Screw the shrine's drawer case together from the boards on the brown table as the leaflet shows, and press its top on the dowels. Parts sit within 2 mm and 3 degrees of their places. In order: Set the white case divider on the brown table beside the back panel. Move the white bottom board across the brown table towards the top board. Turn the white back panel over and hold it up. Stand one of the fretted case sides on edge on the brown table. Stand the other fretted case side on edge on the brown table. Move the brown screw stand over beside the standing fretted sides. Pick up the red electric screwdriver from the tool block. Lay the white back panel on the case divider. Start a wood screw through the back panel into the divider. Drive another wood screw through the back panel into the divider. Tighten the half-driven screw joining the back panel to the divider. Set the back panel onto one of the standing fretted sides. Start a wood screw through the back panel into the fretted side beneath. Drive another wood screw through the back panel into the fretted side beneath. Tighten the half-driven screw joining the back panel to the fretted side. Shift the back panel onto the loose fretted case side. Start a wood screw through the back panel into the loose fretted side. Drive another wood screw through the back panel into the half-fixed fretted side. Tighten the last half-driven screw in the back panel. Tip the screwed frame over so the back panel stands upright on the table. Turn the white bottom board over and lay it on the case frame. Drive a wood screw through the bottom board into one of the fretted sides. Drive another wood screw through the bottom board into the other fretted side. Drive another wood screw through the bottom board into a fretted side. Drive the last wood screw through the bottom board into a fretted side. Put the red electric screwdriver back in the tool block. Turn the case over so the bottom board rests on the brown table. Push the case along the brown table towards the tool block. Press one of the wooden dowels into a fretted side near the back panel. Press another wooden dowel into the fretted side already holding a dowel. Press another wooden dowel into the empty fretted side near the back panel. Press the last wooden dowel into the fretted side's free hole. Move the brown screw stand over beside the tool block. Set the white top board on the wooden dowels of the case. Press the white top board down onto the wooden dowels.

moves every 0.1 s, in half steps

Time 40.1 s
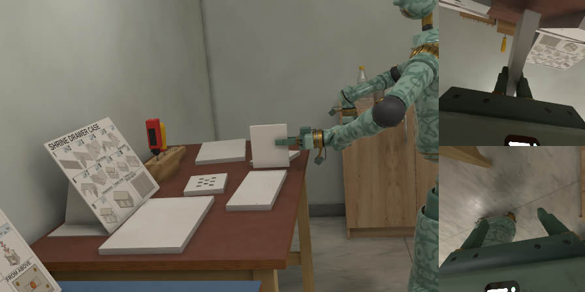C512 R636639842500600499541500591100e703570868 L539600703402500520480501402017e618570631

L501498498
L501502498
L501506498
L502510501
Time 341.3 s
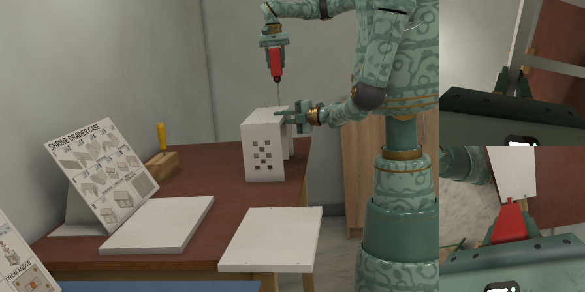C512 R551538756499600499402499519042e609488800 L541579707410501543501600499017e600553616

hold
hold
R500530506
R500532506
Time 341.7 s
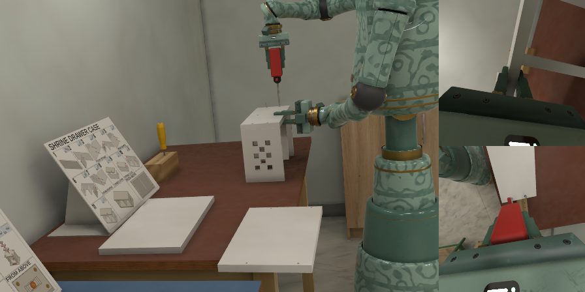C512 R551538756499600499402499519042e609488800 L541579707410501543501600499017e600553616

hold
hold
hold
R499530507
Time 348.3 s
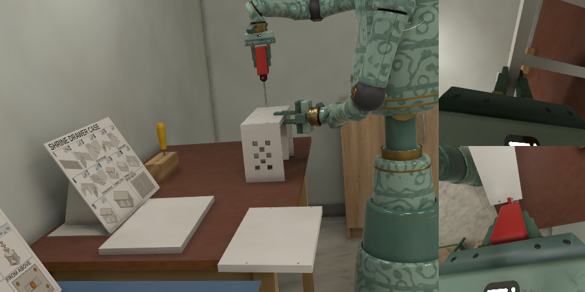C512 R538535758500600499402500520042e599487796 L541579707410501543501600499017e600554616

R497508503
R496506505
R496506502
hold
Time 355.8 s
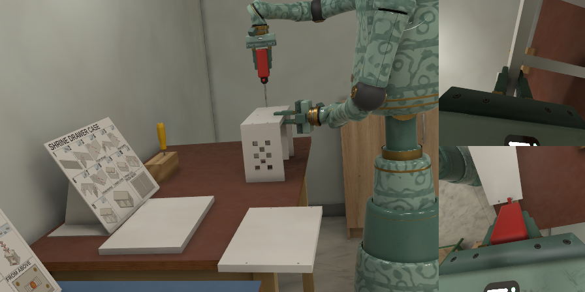C512 R538538759499600499402499519042e601489796 L541579707410501543501600499017e600553616

R499532504
R499532504
hold
R500532506
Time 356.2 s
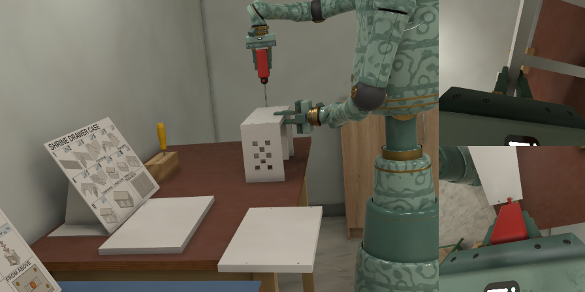C512 R538538758499600499402499519042e601489796 L541579707410501543501600499017e600553616

R500532506
R500532506
hold
R500532506
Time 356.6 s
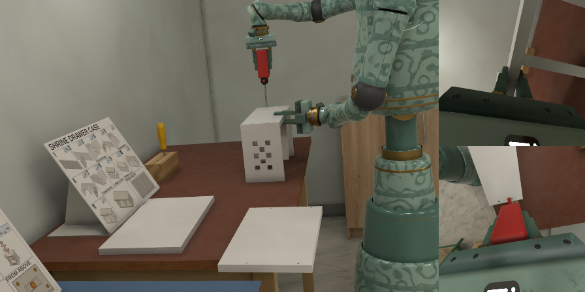C512 R538538759499600499402499519042e601489796 L541579707410501543501600499017e600553616

R500532506
hold
R499532504
R499532504
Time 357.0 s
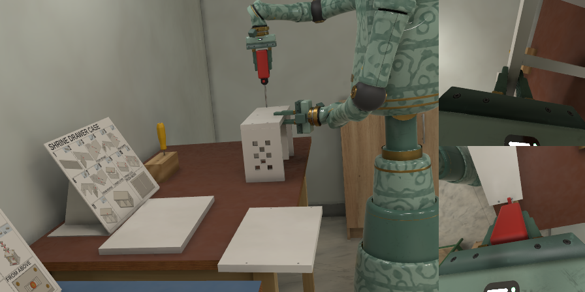C512 R538539759499600499402499519042e601489796 L541579707410501543501600499017e600553616

hold
R500532506
R500532506
R500532506
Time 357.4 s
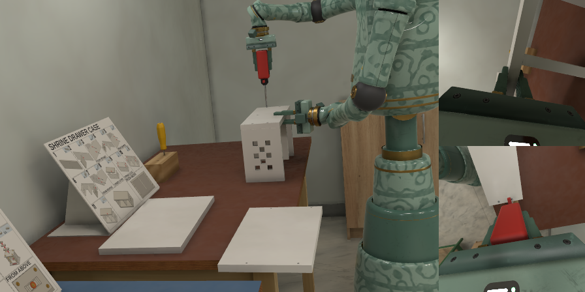C512 R538539759499600499402499519042e601489796 L541579707410501543501600499017e600553616

hold
R500532506
R500534506
hold
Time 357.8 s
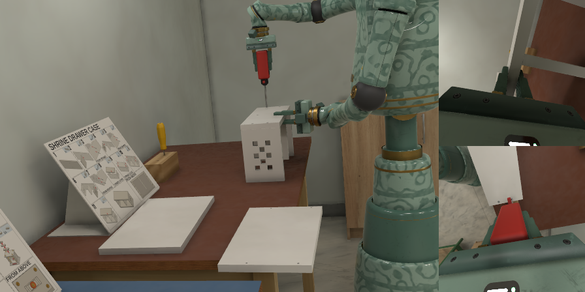C512 R538539759499600499402499519042e601489796 L541579707410501543501600499017e600553616

hold
hold
hold
hold
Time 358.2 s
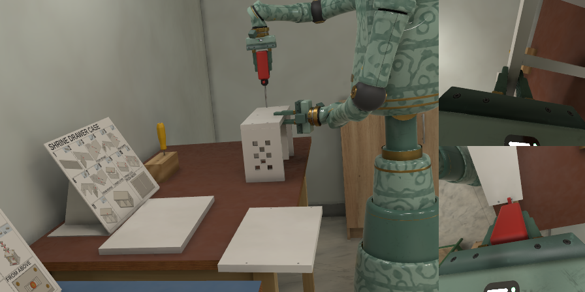C512 R538539759499600499402499518042e601490796 L541579707410501543501600499017e600553616

R502532504
R502534504
hold
hold
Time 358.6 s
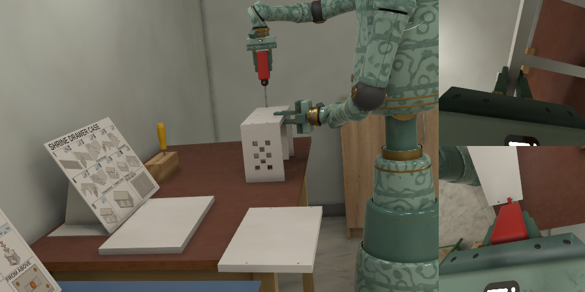C512 R539540758498600499402499518042e601490796 L541579707410501543501600499017e600553616

hold
R500532506
R500534506
hold
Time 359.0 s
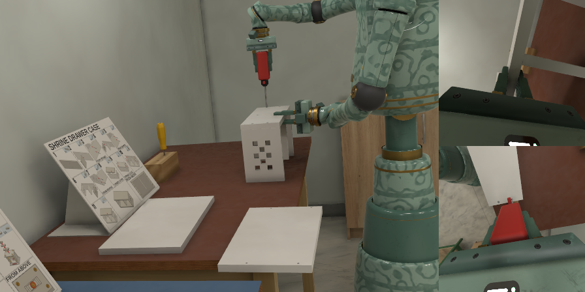C512 R538540759499600499402499518042e601490796 L541579707410501543501600499017e600553616

hold
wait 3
R499522504
R502508507
R509484521500504497500 L500514497
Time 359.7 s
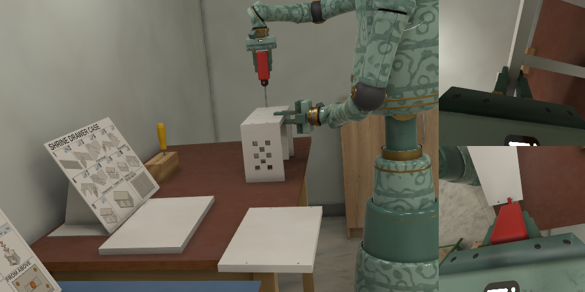C512 R538540759499600499402499519042e601490796 L541579707410501543501600499017e600554616

R520464541501498498500 L501500496491502495500
R537456571505494497500 L500476497489510491500
R545464577501492498500 L500448497489518485500
R541476566501494498500 L501432496489528485500
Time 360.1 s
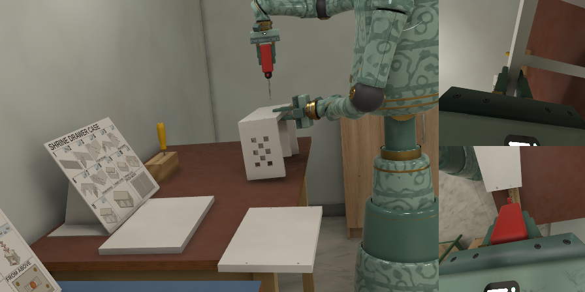C512 R545533771500600499401500516042e611486801 L541575707413512548510599493017e598553609

R529486546501494498500 L498424496493534486500e438470434
R513492522 L493418496502534486500e426460442
L490416497504530485500e422452452
L493414496500528484500
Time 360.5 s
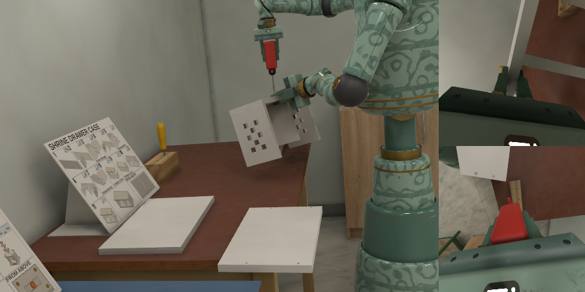C512 R548532777500600500401500513042e615485803 L541561706434530568523595480017e581544595

R503498500 L494408495497528482500
L494406495496528480500
L492404494494526482500
L492404491490522481500
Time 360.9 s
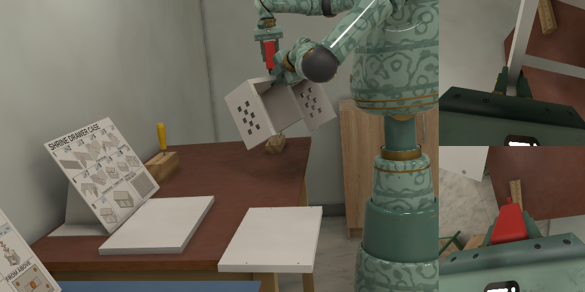C512 R548532777500600500401500513042e615485803 L540544704458547578533588464017e561524589

L487402484487520478500
L471418470484514476500
L452438451481508476500
L434472436477498478500
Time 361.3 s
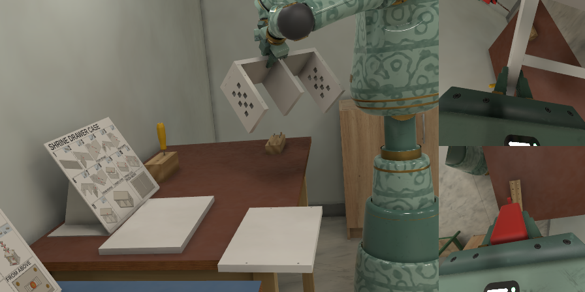C512 R548532778500600500401500513042e615485803 L536529698482565573541573445017e549495585

L425502428475488476500
L434540439475480476500
L454568456477474478500
L474586472478470476500
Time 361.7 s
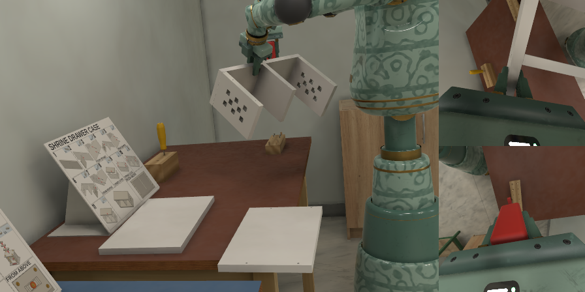C512 R548532777501600500401500513042e615485803 L523537686487581557558553438017e549489584

L484588479479470475500
L488586480482470474500
L488582480484468476500
L491578479484466476500
